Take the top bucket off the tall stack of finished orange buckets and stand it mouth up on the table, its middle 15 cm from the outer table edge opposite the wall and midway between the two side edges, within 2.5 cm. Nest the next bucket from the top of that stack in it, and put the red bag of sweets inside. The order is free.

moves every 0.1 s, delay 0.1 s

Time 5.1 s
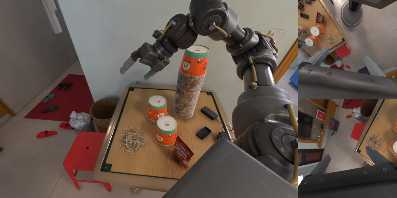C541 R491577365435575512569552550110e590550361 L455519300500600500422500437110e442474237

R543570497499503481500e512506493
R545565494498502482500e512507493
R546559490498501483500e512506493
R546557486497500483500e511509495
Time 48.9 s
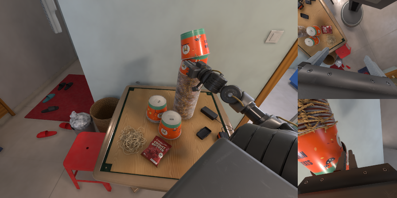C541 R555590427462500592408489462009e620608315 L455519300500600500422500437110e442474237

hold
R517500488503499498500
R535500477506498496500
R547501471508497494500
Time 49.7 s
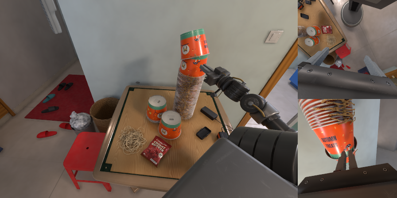C541 R574590417458492590409501458009e627608298 L455519300500600500422500437110e441474237

R544504530507497495500
R542502533507498495500
R539502533507498495500
R526500533506498496500
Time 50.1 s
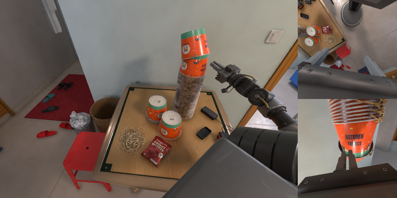C541 R591591427453487587412512454009e629604302 L455519300500600500422500437110e442474236

R511499533504499497500
R496497534503499497500
R488497532502500497500
R490497521
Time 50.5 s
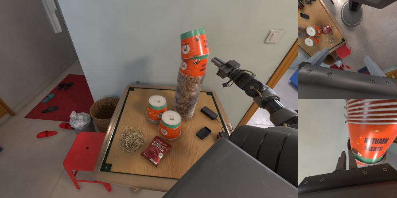C541 R597591441450484585414520453009e626599315 L455519300500600500422500437110e442474237

R495499508
R500499500500500500500
hold
hold
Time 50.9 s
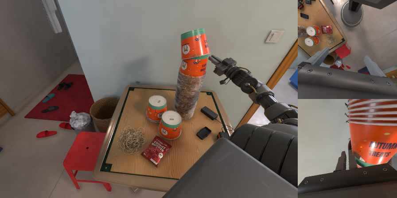C541 R595591445450484585414521454009e624597321 L455519300500600500422500437110e442474237

hold
hold
hold
R499500499
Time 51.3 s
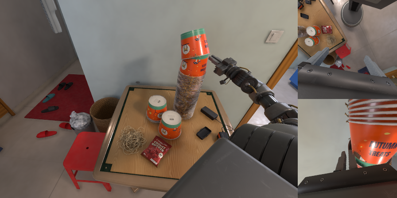C541 R595591445450484585414521453009e624597320 L455519300500600500422500437110e442474236

R499500499
hold
hold
hold
L500501500
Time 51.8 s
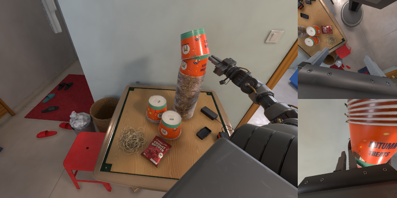C541 R595591445450484585414521453009e624597321 L455519300500600500422500437110e442474237

R500499500e500504500 L500504499e501503500
Re501506500 L500508499e500508499
Re503509500 L500513499e499514499
R499499500e504509500 L499516500e499517500
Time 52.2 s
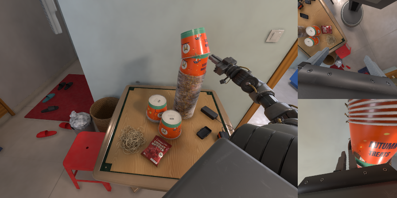C541 R595589445450484585414521454009e624597321 L455519300500600500422500437110e442473237

Re504511500 L499519500e499520500
Re504512501 L499521500e500521500
Re504512501 L500522499e500522500
Re504511501 L500520499e500520500
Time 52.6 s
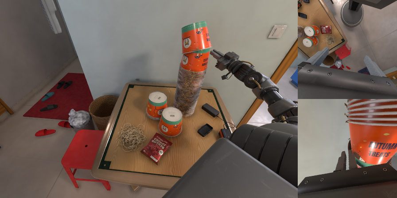C541 R595582445450484585414521453009e625594321 L455519300500600500422500437110e442474236

Re503510501 L500518500e499519500
Re503509501 L500515500e499516500
R499500499 L500511500e500512500
L500506499e500506500
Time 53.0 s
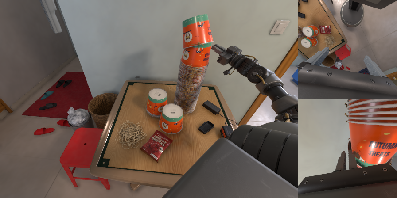C541 R595574445450484585414521453009e627590321 L455519300500600500422500437110e442473236

hold
hold
R500500500
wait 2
R500498499502505494500
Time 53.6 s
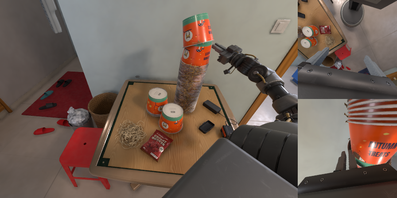C541 R595573445450484585414521453009e627590321 L455519300500600500422500437110e442474236

R500497498504510488500
R499496496506512484500
R499495496506513484500 L499500499
R499495497506513484500
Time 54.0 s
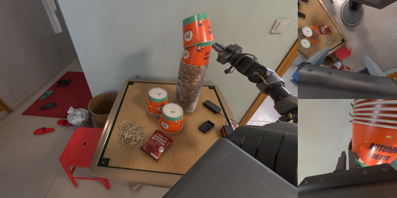C541 R595573445455486588413531461009e628590319 L455519300500600500422500437110e442474236

R500496498505512485500
R499497500504510488500
R498497502503507491500
R496498505
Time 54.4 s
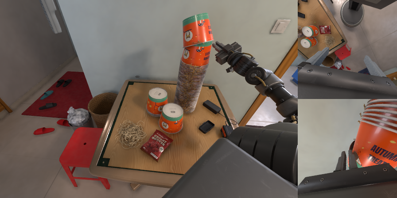C541 R595571444469487594418553480009e630589317 L455519300500600500422500437110e442474236

R495498507
hold
R498500502500500500500
hold
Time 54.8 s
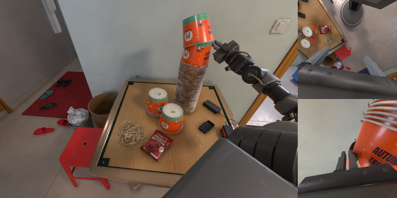C541 R593570446471487595419556483009e629587319 L455519300500600500422500437110e442474237

hold
hold
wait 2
R501499499
R501499499
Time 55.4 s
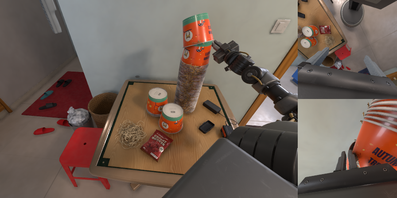C541 R593570446471487595419556483009e629587319 L455519300500600500422500437110e442474236

hold
hold
R498500500
R497501500
R497501500
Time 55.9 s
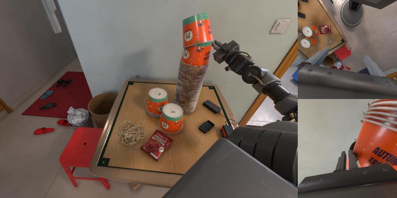C541 R593570446471487595419556483009e629587319 L455519300500600500422500437110e442474237

hold
hold
hold
Re503492500
Re506483500
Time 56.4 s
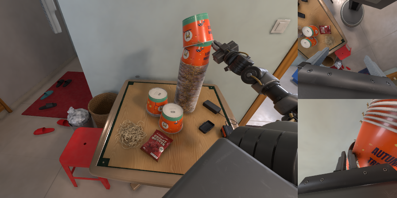C541 R593571446471487595419556483009e629588319 L455519300500600500422500437110e442474237

Re507476501
Re506476502
Re505475503
Re504477503
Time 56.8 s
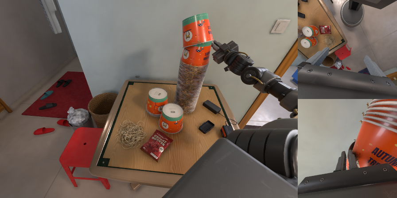C541 R593571446471487595419556483009e631580320 L455519300500600500422500437110e442474237

Re503478503
Re502480503
Re501480504
Re500480505
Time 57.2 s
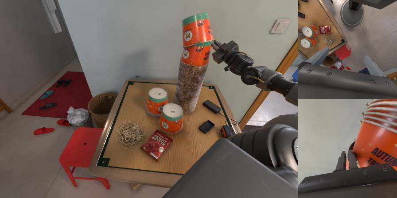C541 R593570446471487595419556483009e633571321 L455519300500600500422500437110e441474236

Re500483503
Re499486505
Re499486504
Re499485504
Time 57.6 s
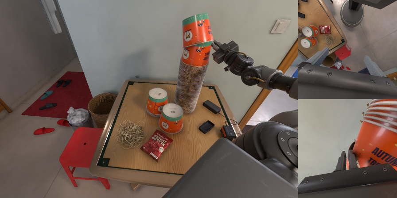C541 R593571446471487595419556483009e633565322 L455519300500600500422500437110e442474237

Re499486504
Re499487504
Re498487504
Re496487504
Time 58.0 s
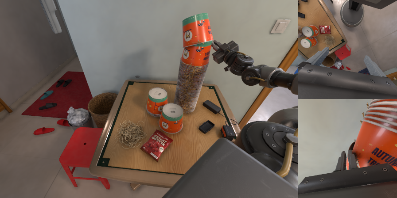C541 R593571446471487595419556483009e632560324 L455519300500600500422500437110e442474237

Re496488504
Re496488504
Re497489505 Le500501497
Re496489505
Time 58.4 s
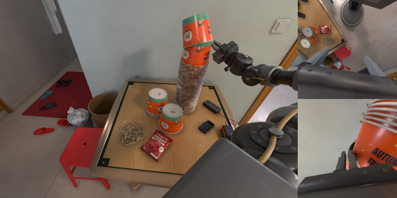C541 R593571446471487595419556483009e631555325 L455519300500600500422500437110e441474237

Re496490505
Re496488504
R500500501
R499500505499495502500e494495508
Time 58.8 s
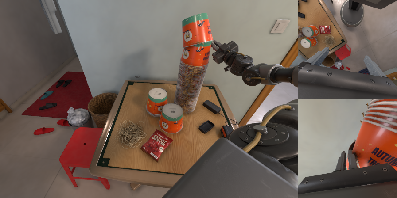C541 R593570446471487595419557483009e629551327 L455519300500600500422500437110e442474237

R497501510499489506500
R497502512497485510500
R496501511496485513500
R495500510495486514500
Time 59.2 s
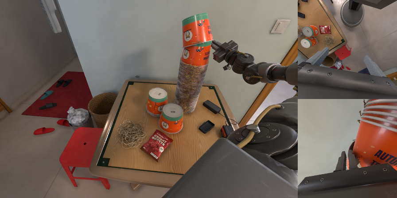C541 R592571450459486590418549470009e627552331 L455519300500600500422500437110e442474237

R494501510495487514500
R493500510494487513500
R493500510493487513500
R493500510493487513500
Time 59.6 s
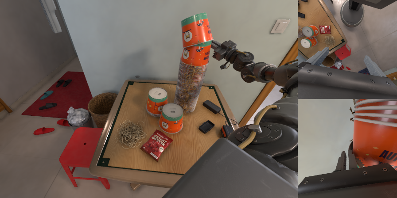C541 R590571453448484584417533454009e623558337 L455519300500600500422500437110e441474236

R493500509493488513500
R495500506495491508500
R498499502497496504500
R500499500
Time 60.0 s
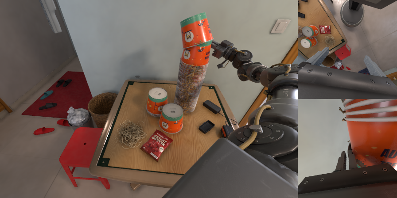C541 R587571456437482576422515439009e616566343 L455519300500600500422500437110e441474236

hold
hold
hold
hold
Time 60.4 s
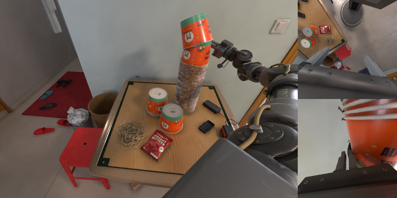C541 R587571457437482576422514439009e616567344 L455519300500600500422500437110e441474237

R500500500500500500497
hold
hold
R500500499500500500497
